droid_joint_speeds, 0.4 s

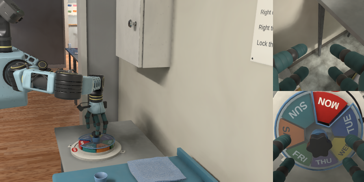R joints 103 74 -112 128 -93 79 139, 375 -268 957, 0 1 -100, -6 100 1, 72, tips 19 -44 131, 19 44 131, -19 44 131, -19 -44 131. L joints 25 105 -49 128 131 -20 36, 430 270 993, 51 -57 -64, -74 -67 0, 29, tips 19 23 131, 19 -23 131, -19 -22 131, -19 22 131. Torso joints 732. Base. Camera -174 -1473 1490, 52 82 -26, 85 -53 3

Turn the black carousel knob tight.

[0.13, 1.02, 0.17, -0.38, 0.73, 0.05, -1.38, 0.34, 0.000, 0.000, 0.000, 0.000, 0.000, 0.000, 0.000, 0.000, 0.000, 0.000, 0.000, 0.000, 0.00, 0.00, 0.00, 0.00, 0.00, 0.00, 0.00, 0.74, 0.000, 0.000, 0.000, 0.000, 0.000, 0.000, 0.000, 0.000, 0.000, 0.000, 0.000, 0.000, -0.001, 0.000, 0.000, 0.000]
